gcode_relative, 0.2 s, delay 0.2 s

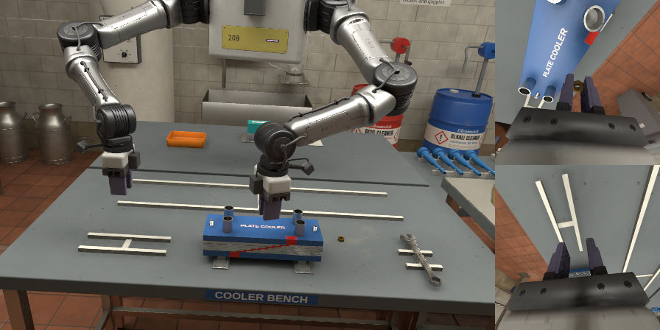R 531 -228 152, 1 0 -100, -98 -21 0, 30. L 540 154 153, 0 0 -100, 84 54 0, 16. Base. Camera 1331 266 606, -90 -19 -39, -23 97 5

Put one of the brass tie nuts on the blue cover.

T2 G91 G1 X-5.9 Y-44.0 Z-1.0 A0.2 B-0.1 C-0.5 S0.0
